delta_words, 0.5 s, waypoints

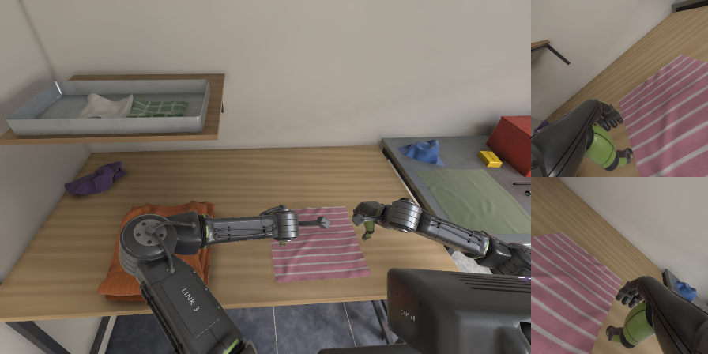R 311 694 576, -1 100 8, -12 -8 99, 47, tips 15 16 124, 21 78 125, 4 78 125, -13 79 121, -28 80 109. L 56 693 549, 0 100 8, 9 8 -99, 46, tips 15 -16 124, 21 -78 125, 4 -78 125, -13 -78 121, -28 -80 110. Base. Camera 777, 1 65 76, 100 -1 0

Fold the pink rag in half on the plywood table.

R left 3 away 14 tipnear 1 cw 1 open 1t500500500i500500500m500500500r500500500l500500500 L right 2 up 1 away 13 tipnear 1 cw 2 open 1t500501500i500500500m500501500r500500500l500500500 B500500500
